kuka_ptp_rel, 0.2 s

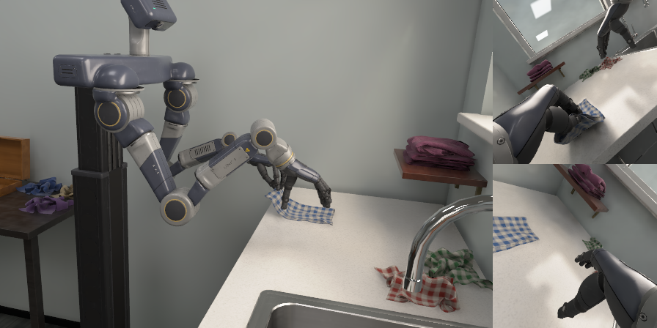R joints 0 40 -7 92 16 -90 -11, 580 -106 1039, 7 4 -100, 91 42 9, 96, tips 15 -10 123, 21 104 125, 4 104 126, -12 104 121, -28 103 103. L joints 6 -10 -1 124 30 -53 -23, 460 140 997, 46 -24 -86, -84 20 -50, 0, tips 15 -44 124, 23 -53 126, 3 -55 125, -12 -47 119, -28 -49 110. Torso joints 646. Base. Camera 690 -1249 1442, -23 94 -25, 97 25 5

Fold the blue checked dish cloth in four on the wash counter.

R: PTP_REL {A1 0.00, A2 -0.03, A3 0.00, A4 0.08, A5 0.00, A6 -0.04, A7 0.01}
L: PTP_REL {A1 -0.38, A2 10.25, A3 -0.67, A4 -2.04, A5 -4.85, A6 -12.30, A7 7.87}
